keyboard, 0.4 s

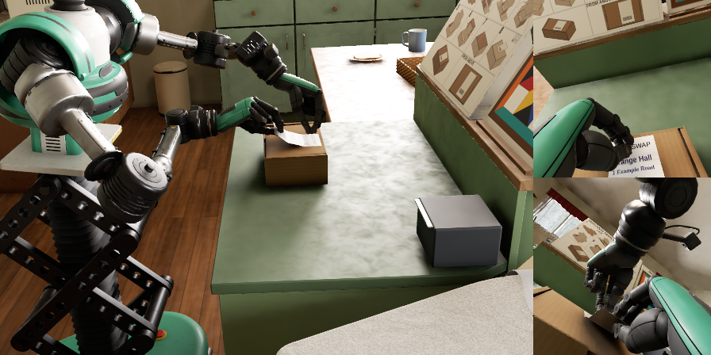R 0 463 1274, 82 56 2, 56 -83 1, 0, tips 14 41 123, 24 51 124, 5 51 125, -10 43 56, -22 42 51. L 75 469 1283, 11 93 -36, -96 1 -26, 0, tips 15 -43 124, 24 -52 125, 7 -52 125, -10 -41 60, -21 -40 54. Base. Camera 567, -2 42 91, 100 5 0

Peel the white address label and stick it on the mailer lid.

L> f14 s2
